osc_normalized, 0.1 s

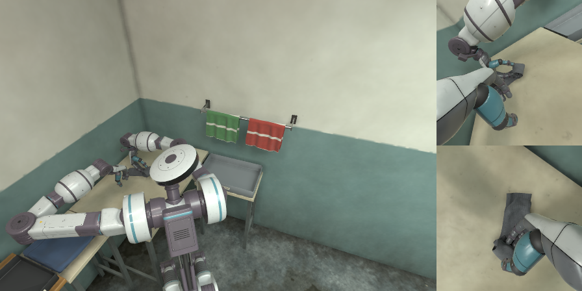R 747 157 854, -56 -63 -54, 36 41 -84, 42, tips 21 27 153, 30 89 155, 6 91 154. L 576 297 921, 0 0 -100, -89 46 0, 44, tips 22 -26 153, 30 -90 155, 6 -91 154. Base. Camera -735 39 2093, 77 -24 -59, -30 -95 1

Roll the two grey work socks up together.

[0.000, -0.003, 0.008, 0.000, 0.000, 0.000, 0.28, 0.000, 0.000, 0.000, 0.000, 0.000, 0.000, 0.000, 0.000, 0.000, 0.000, 0.000, 0.000, 0.000, 0.000, 0.000, 0.26, 0.000, 0.000, 0.000, 0.000, 0.000, 0.000, 0.000, 0.000, 0.000, 0.000, 0.000, 0.000]
